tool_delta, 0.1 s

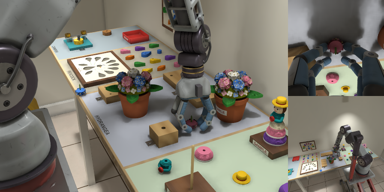R 122 565 841, 3 99 -13, 97 0 23, 33, tips 18 -25 147, 18 24 147, -18 20 145, -18 -20 145. Base. Camera 585, -2 48 87, 100 4 0

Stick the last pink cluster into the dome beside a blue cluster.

R500500500500500500506t500498500i500504500m500506501r500494501 B500500500
